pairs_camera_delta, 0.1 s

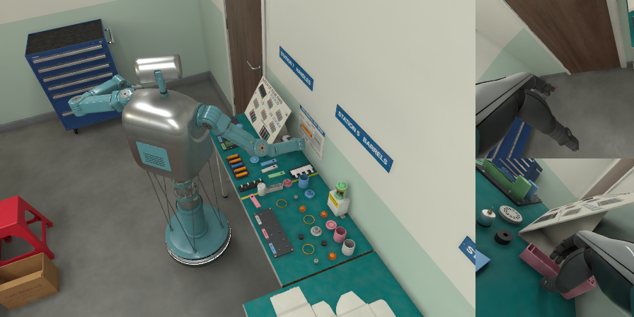R 295 -66 2159, -1 50 86, -32 -82 47, 42, tips 15 18 124, 21 75 125, 4 75 125. L -631 -382 2253, 7 70 71, -40 67 -62, 96, tips 15 12 123, 21 -106 124, 4 -106 125. Base. Camera 1536, -7 -70 -71

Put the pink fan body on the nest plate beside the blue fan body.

R: position x=+0 y=+1 z=+2 rotation rx=-0.1 ry=+0.0 rz=+0.0 thumb thumb_x=+0 thumb_y=+0 thumb_z=+0 index index_x=+0 index_y=+0 index_z=+0 middle middle_x=+0 middle_y=+0 middle_z=+0 | L: position x=+0 y=+0 z=+0
